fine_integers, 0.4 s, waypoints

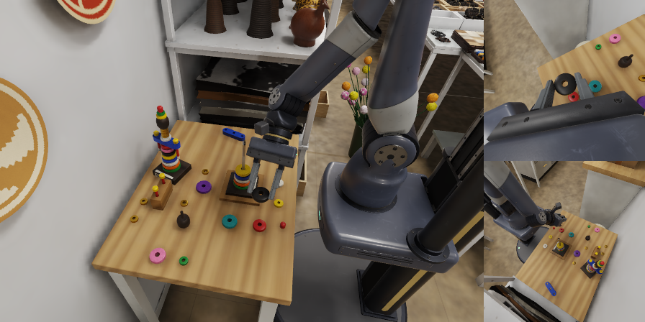R 337 131 165, 12 70 -70, 98 -17 0, 42. Base. Camera 310 577 677, 12 -72 -68, -98 -19 2
33713,13055,16484,-19273,-16192,-8028,4194,0,0,0

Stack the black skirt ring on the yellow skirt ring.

40340,-989,21929,-19257,-16199,-7990,3113,-24,-2,-1
